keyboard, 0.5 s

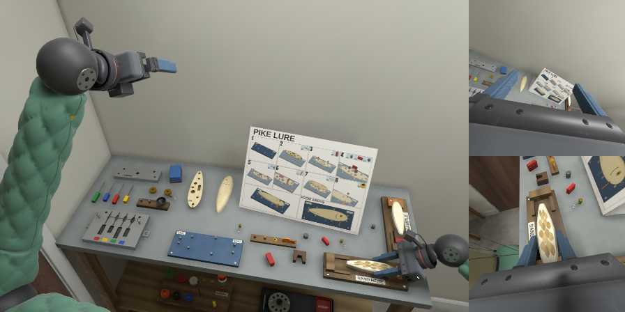R 407 991 571, -76 63 15, 19 0 98, 38. L -193 377 669, 36 52 78, 92 -36 -18, 110. Base. Camera 1879, -2 68 74, 100 3 0

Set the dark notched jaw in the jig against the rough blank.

R> d5 r6 s1 l1 z17
